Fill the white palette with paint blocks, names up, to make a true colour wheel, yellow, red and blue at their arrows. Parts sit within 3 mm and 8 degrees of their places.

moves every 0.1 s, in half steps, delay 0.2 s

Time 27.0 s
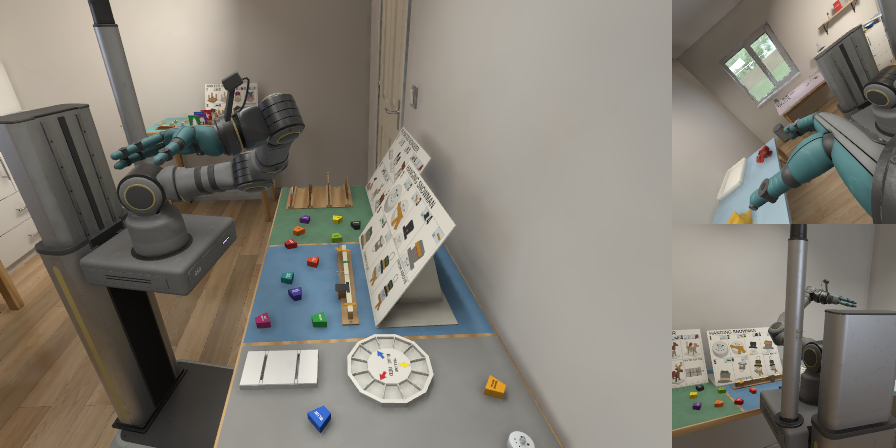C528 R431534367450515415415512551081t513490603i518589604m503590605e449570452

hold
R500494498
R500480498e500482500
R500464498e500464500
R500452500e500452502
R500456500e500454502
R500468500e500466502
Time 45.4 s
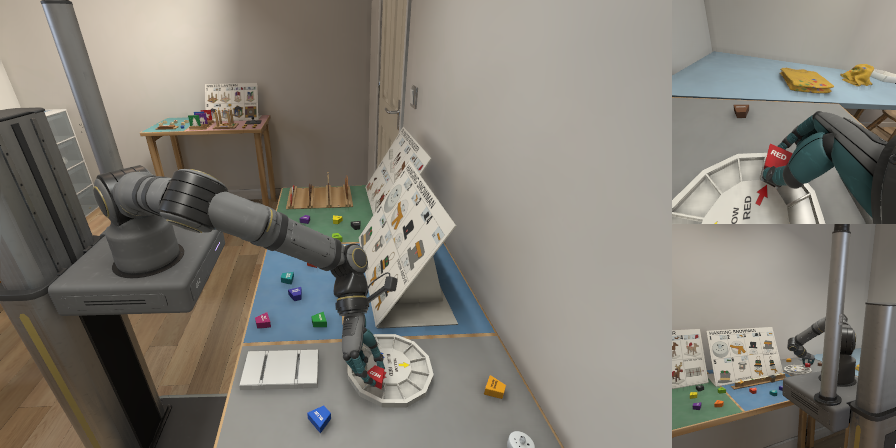C528 R515636360547583470448499415018t513516605i513554605m506538553e442555378

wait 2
R502506500500500502500
R502514498
R502522498
R502522498500500502500
R502520500
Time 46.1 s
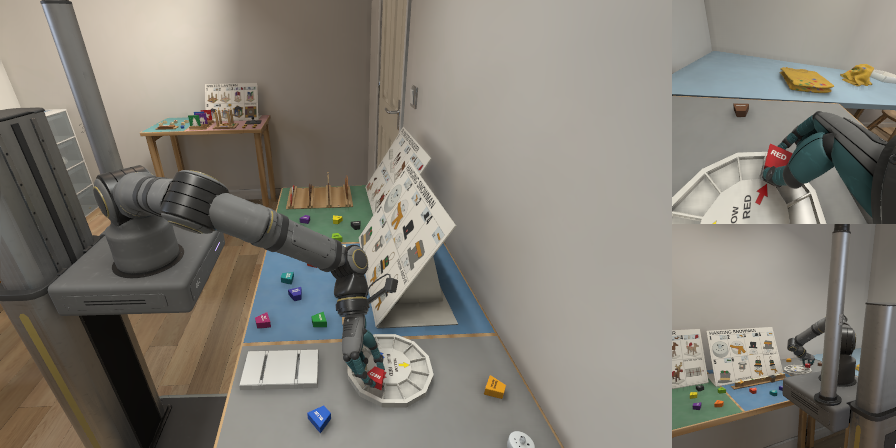C528 R515638359547583470448499415018t513516605i513554605m506538553e443557379

R502518502
R500514500
R500510500
hold
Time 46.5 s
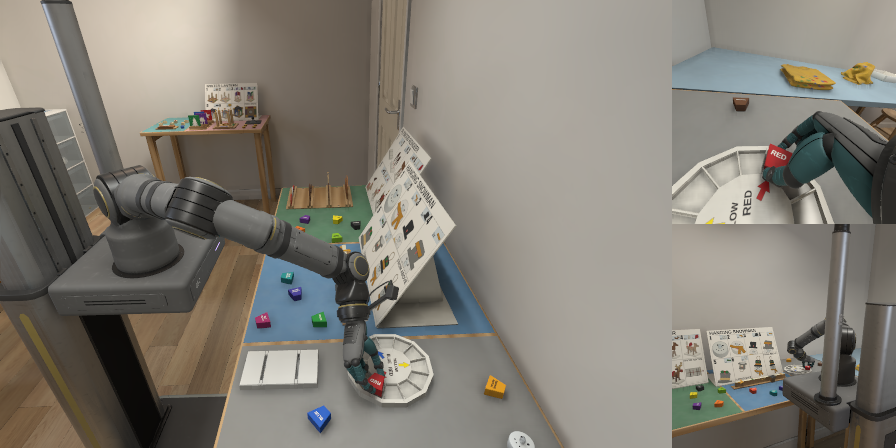C528 R515641359546584470448499415018t513516605i513554605m506538553e444560379

hold
Rt501512498i502489497
R500500500t500504499i501496499
Rt500499500i500501500
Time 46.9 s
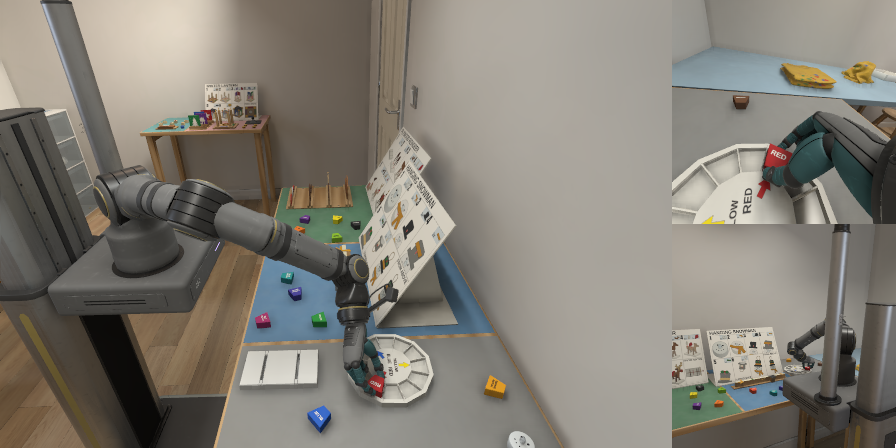C528 R515642359546584470448499415018t513516605i513554605m506538553e444560379

Rt500499500i500501500
Rt500498500i500501500
Rt500497500i500502500
Rt499494500i500507500m500500501
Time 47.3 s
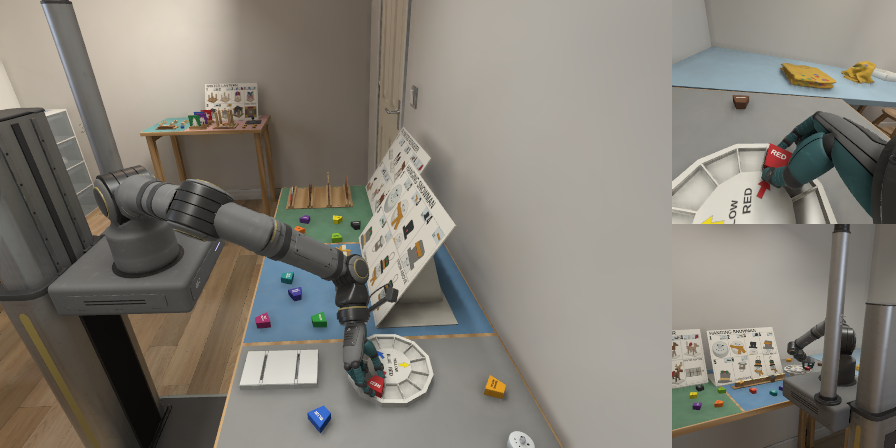C528 R515642359546584470448499415020t513514605i513556606m506538553e444560379

Rt499489499i500514499m500499505
R500498500t499485499i500515499m500500505
R500484500t499486499i500510500m500500505
R500464502t500496500m500500505
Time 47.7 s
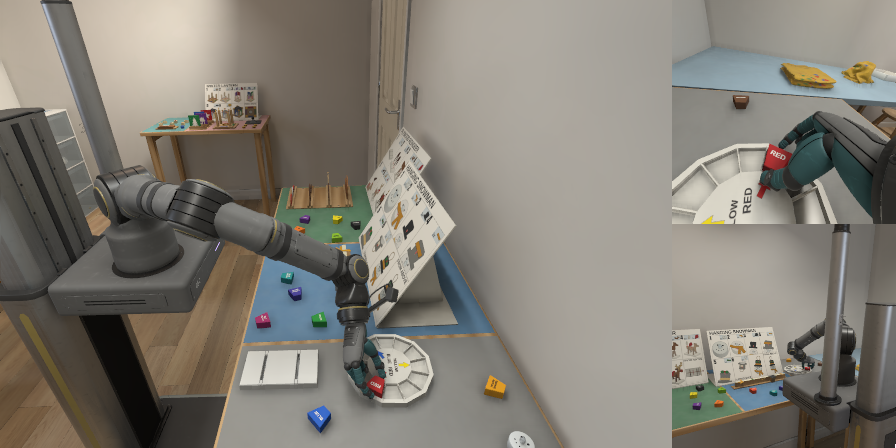C528 R515642359546584470448499415032t513507604i513566605m506537556e444560379

R487446520499490504500t500504500
R471438545499474508500t500507501
R452446575498458512500e464416492
R439460597500448514500t500503500e463418498
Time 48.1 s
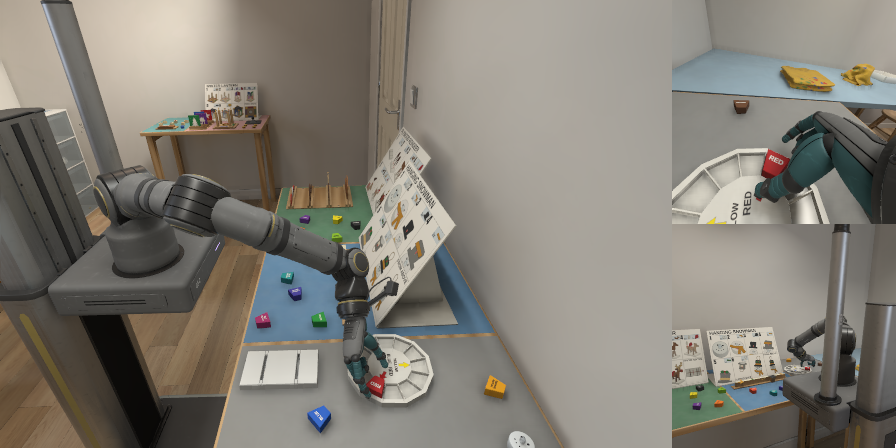C528 R514636361546584472451498413042t512501604i513573606m506537561e441553378

R429478609500442514500
R423490612501440516500
R419496611503440518500
R417502611504442522500
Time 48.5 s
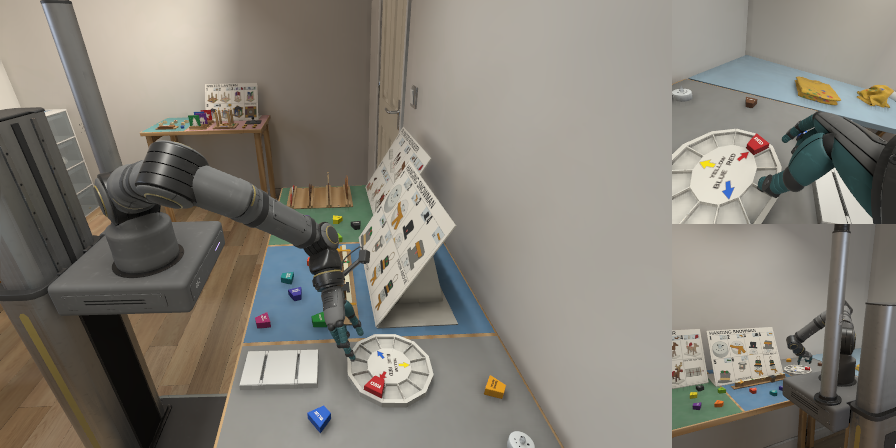C528 R504629378546588486480495402038t512505604i513573606m506537562e435540377

R421506600506448521500
R431512586506456521500
R450516563505466519500
R469518544504476513500
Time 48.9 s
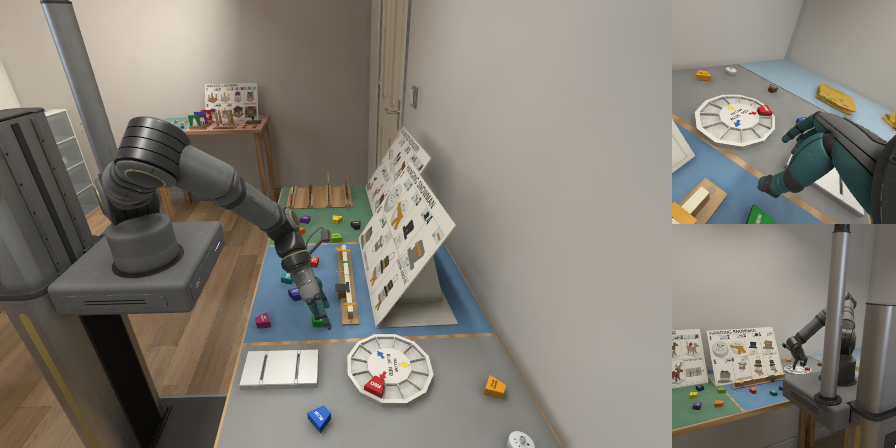C528 R489630398538593502514496401038t512505604i513573606m506537562e431534378

R486514525
R494508511501494504500
hold
hold
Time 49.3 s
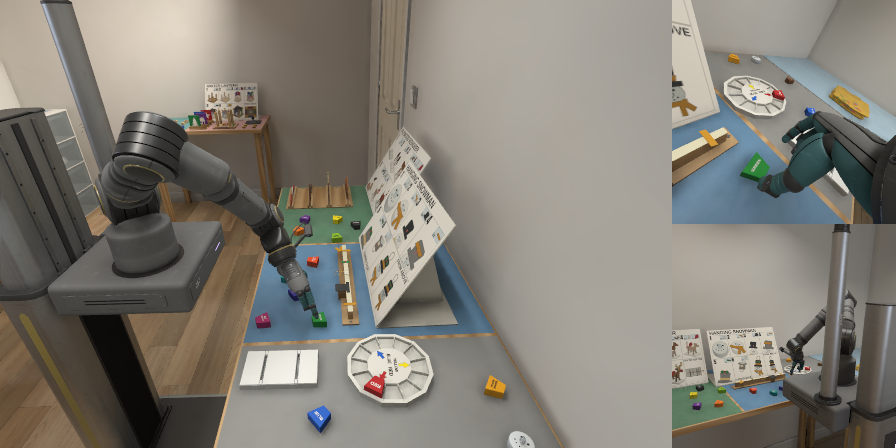C528 R484633405530595508528499404038t512505604i513573606m506537562e431534379

hold
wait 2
R506512499502504500500t500504500i500498499
R510526500502508500500t500505500i500497499
R512538502i500496500
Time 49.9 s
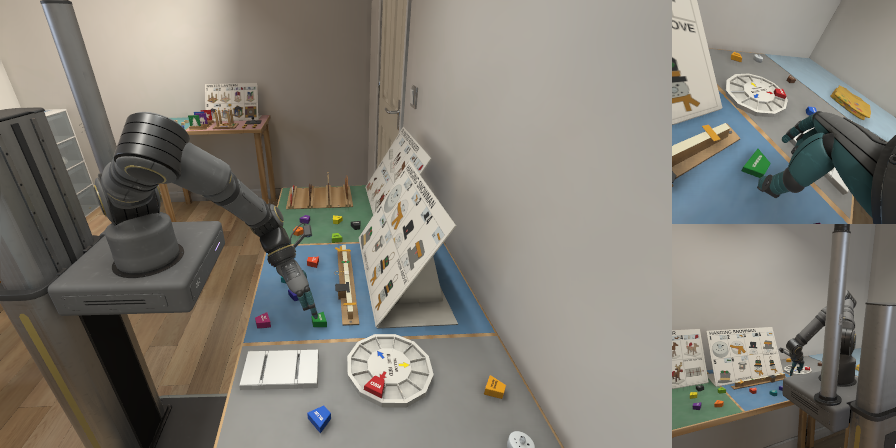C528 R484633405530595508528500404037t512505604i513573606m506537562e432534379

R515542504500506500500t500504500i500494500
R512540502t500504500
R511534502t500504500i500495500
R507522503t500504500i500495500
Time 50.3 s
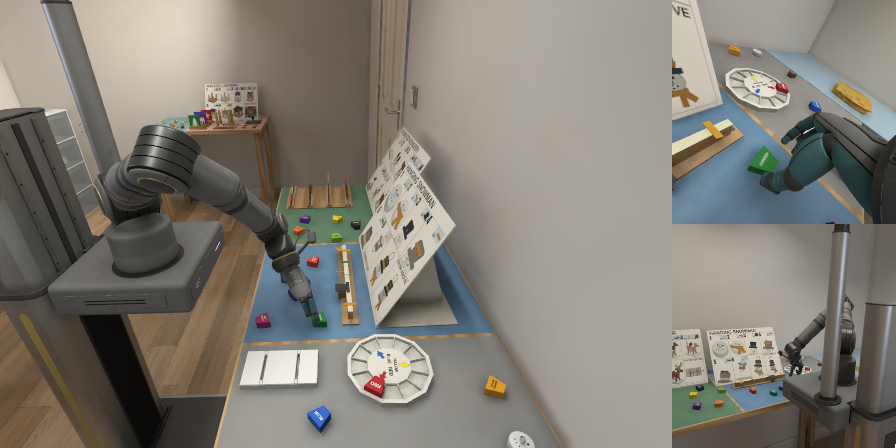C528 R486639406530595508524500403029t512510604i513567605m506537562e437541379

R506514501t500504500
Rt500504500i500496500
Rt500504500i500496500
Rt500504500i500496500
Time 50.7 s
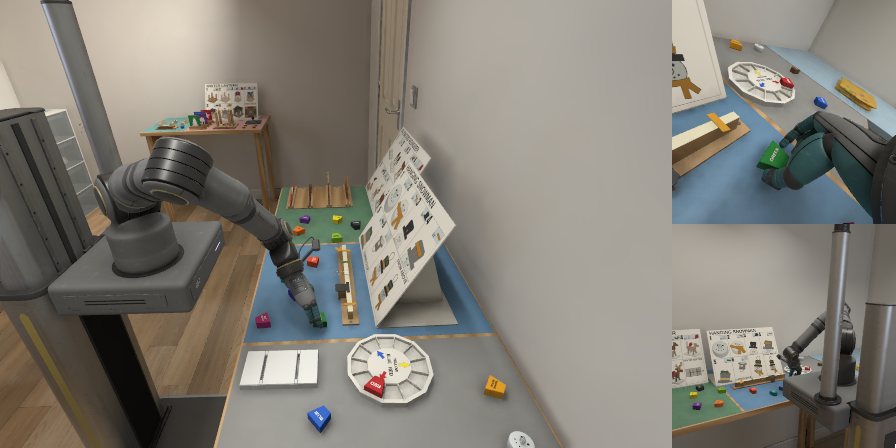C528 R487643406530595507524500403022t512515604i513562605m506537562e439544379

Rt500504500i500496500
Rt500504500i500496500m499500501
R500496500t500501500i500499500
R500478498t501505499i501495499m500500499e490478504
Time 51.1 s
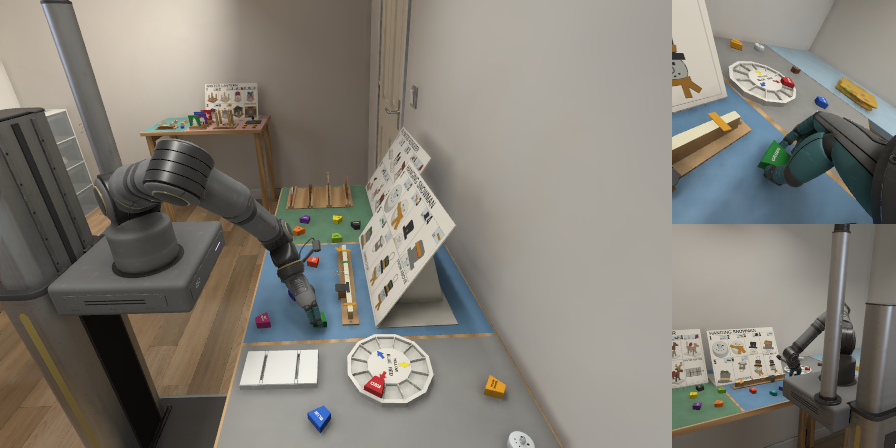C528 R487644406530595508524500403016t512519604i513558605m506537562e439544379

R503456495500496500500t501509498i501491498m500500497
R515432479494480501500
R534424460490464504500t501510498i501489497m500500497
R568436442491450506500t501511498m500500497
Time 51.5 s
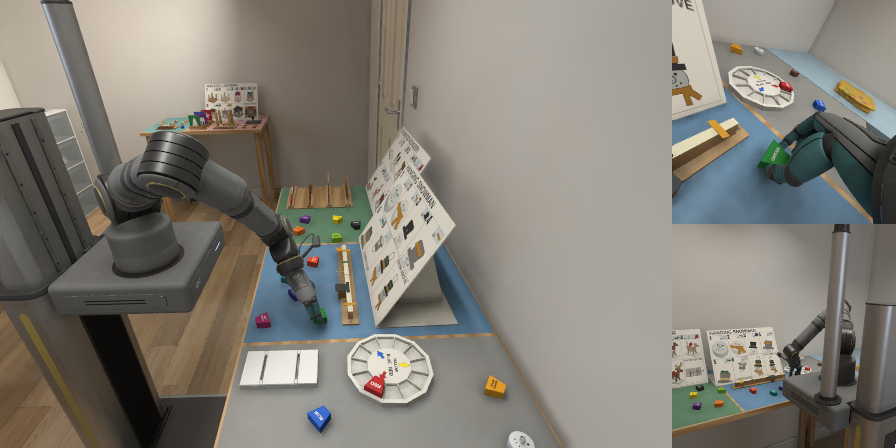C528 R488637405530595508527500404014t513520604i513557605m505537560e435538379

R598458431495444507500
R622480431501444504500t501512497i502489497m500500497
R633494436504444501500t501513497i502487497
R635506445506446499500m500500498e517558471
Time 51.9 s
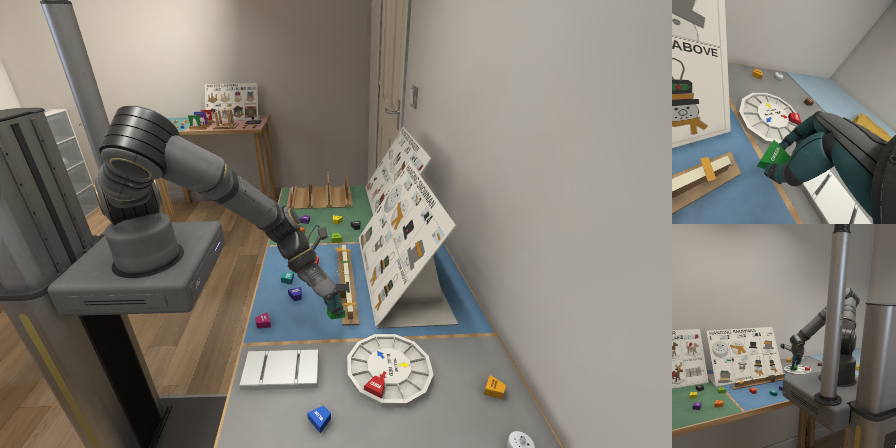C528 R502629395523597513555498417014t513520604i513556605m505537557e427532377

R630516454508450497500i502487496m500500498e531572477
R612524465507458495500t501513497m500500498
R587530476505466495500
R557530487503476495500
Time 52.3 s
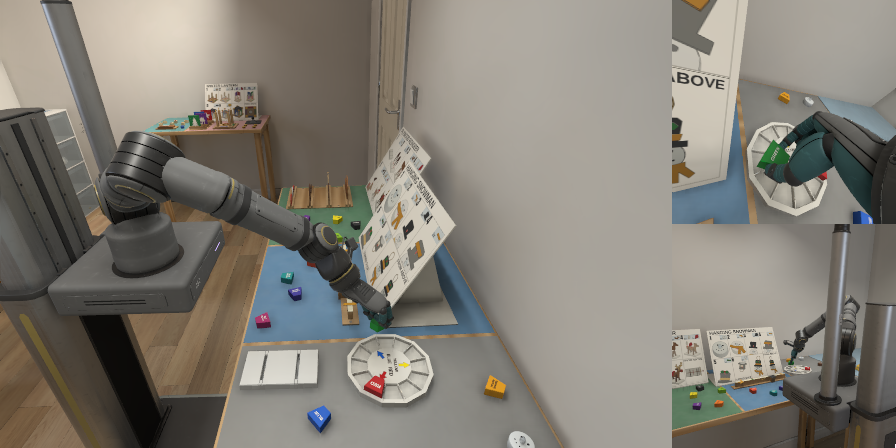C528 R525631387517596523578501437014t513520604i513556605m505537554e432542373

R531526493501484496500
R514518498502492498500
hold
hold
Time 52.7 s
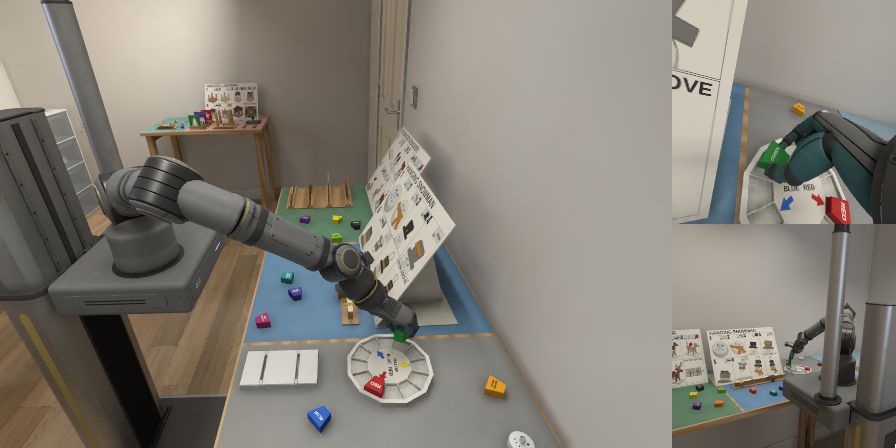C528 R532635385516595526585500447014t513520604i513556605m505537553e436549373

hold
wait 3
R500506500502498500500
R500514498504496501500
R500520498504494501500
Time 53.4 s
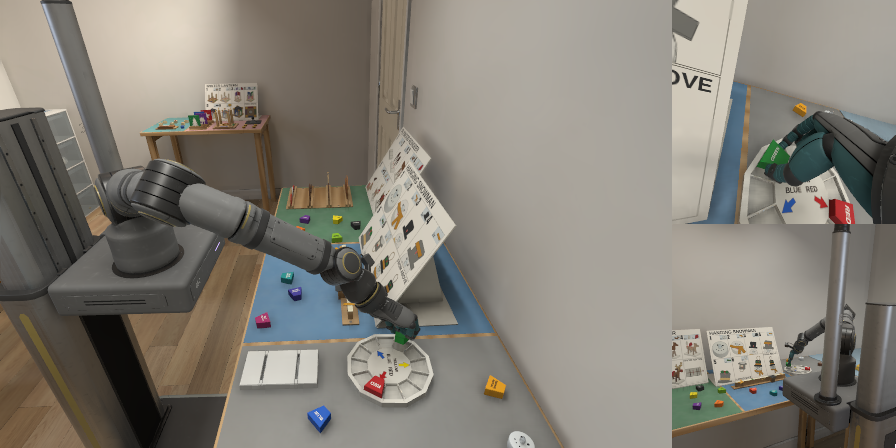C528 R532636385516595527585500447014t513520604i513556605m505537553e436550373

R500522498504496501500
R500522500
R500520500
R500514500
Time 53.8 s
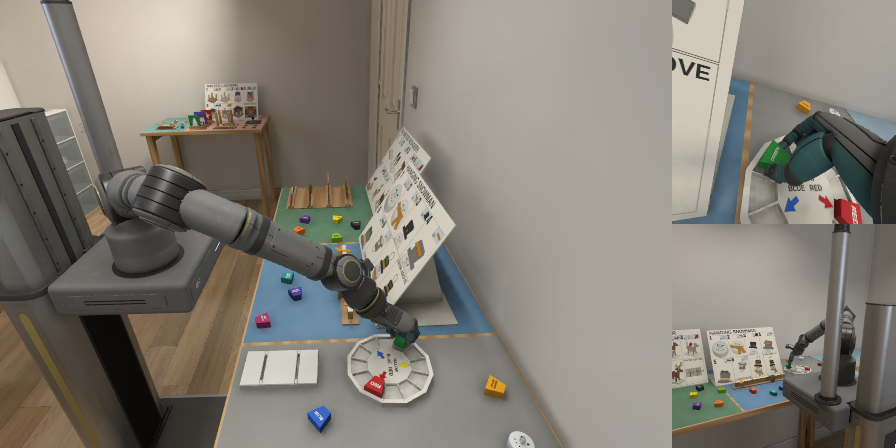C528 R532639385515594529586502449014t513520604i513556605m505537553e436553373

R500508500
R500504500
hold
hold
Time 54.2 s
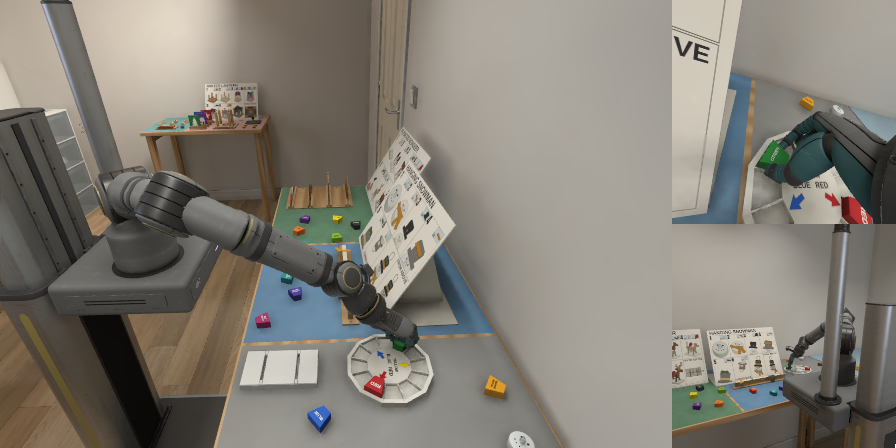C528 R532642385515594530586502449014t513520604i513556605m505537553e437554372

hold
Rt501507499i501494499
R500498500t499500500i500499500
Rt500499500i500501500
Rt500499500i500501500
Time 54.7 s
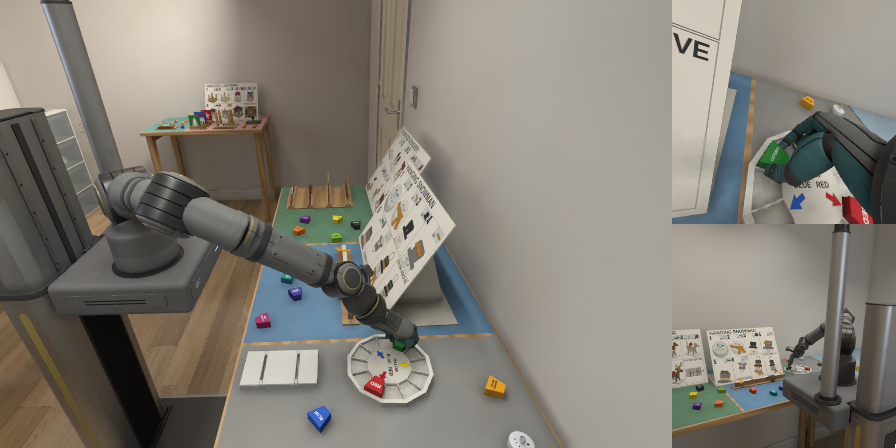C528 R532642385515594530586502449016t513519605i513557605m505537553e437554372

Rt500498500i500502500
Rt500498500i500503500
Rt500492500i500509500m500500503
Rt500488500i500514500m500500505
Rm500499506
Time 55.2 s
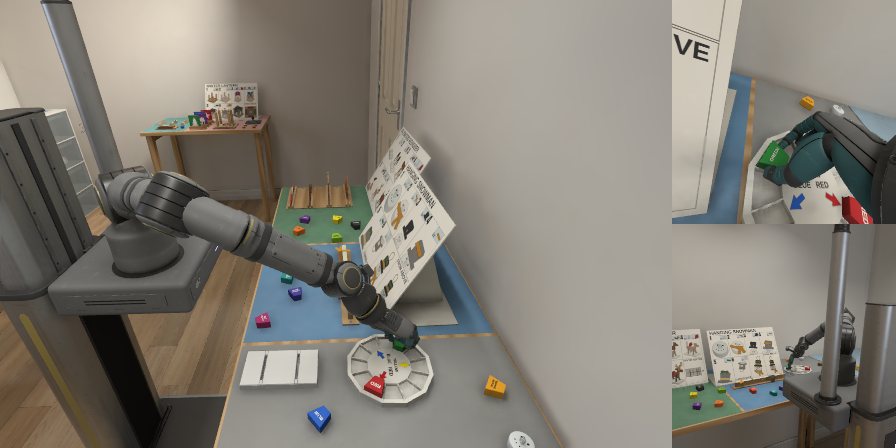C528 R532642385515594530586502449019t512517605i513560605m505537553e437554372

Rm500500505e505492507
Rm500500504e511482516
Re514478522
R500484500
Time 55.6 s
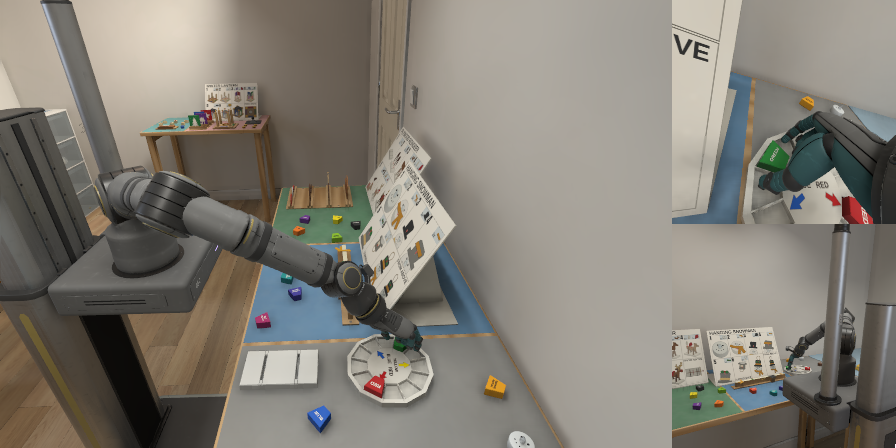C528 R532642385515594530586502450036t512506605i513573605m505536560e437553374

R498464502m500500501e490474502
R481440517496494503500e475456494
R455424536491486508500
R426420557486478510500
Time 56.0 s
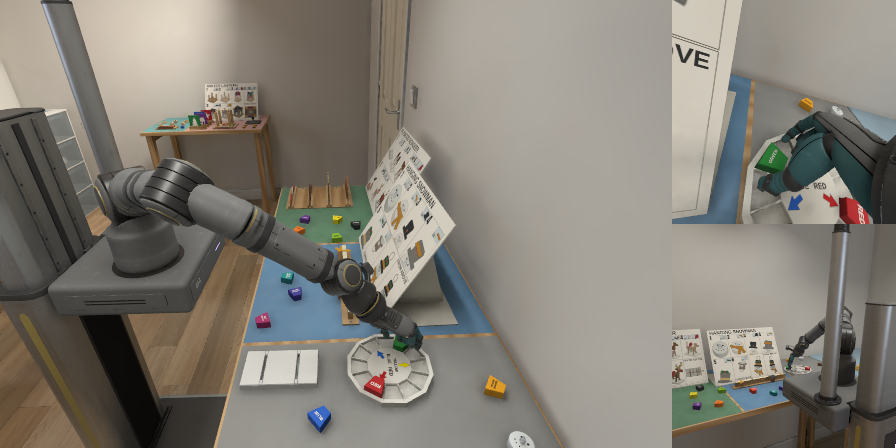C528 R532638385515594530586502450037t512505605i513573605m505536562e437548375

R404422572486476510500
R390430583484474511500
R382438586484474511500e435396547
R379446591482472511500e435402561
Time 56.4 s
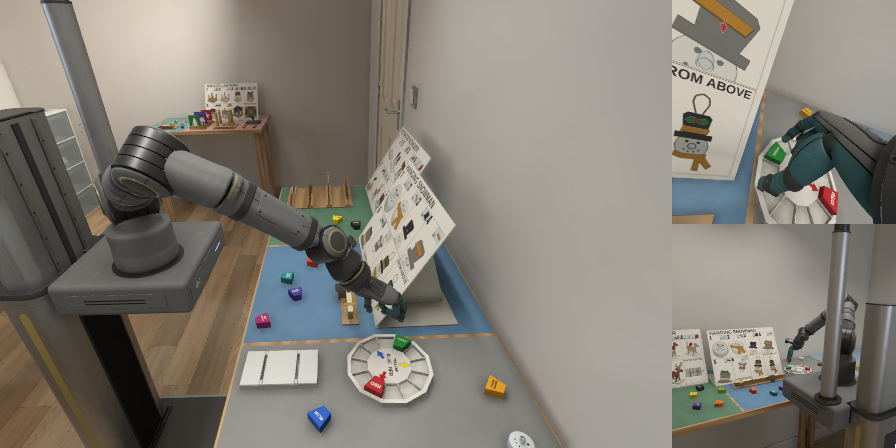C528 R519625395507597524592503460037t512505605i513573605m505536562e427531377

R380450595482472511500e433406574
R380454599477470510500e431414588
R383460602475468508500e428420607
R401472591475470506500
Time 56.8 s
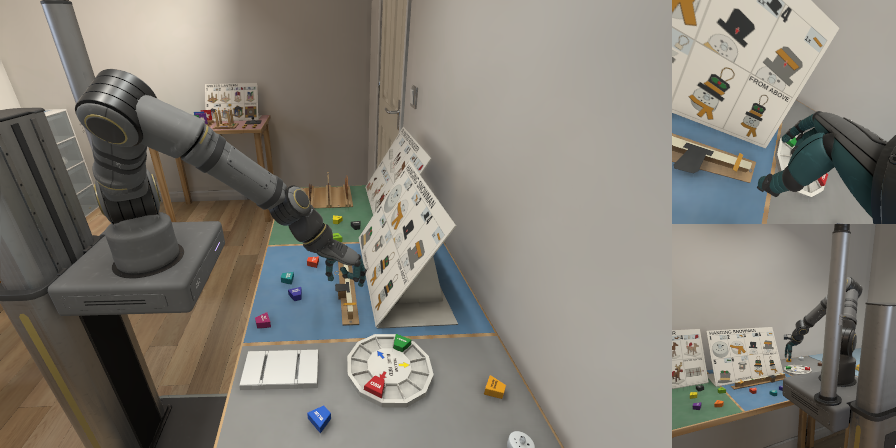C528 R498614411499599513597504475037t512505605i513573605m505536562e415514390

R425482573478476504500
R447488559482480503500
R456490552484484503500
R453492560480480501500
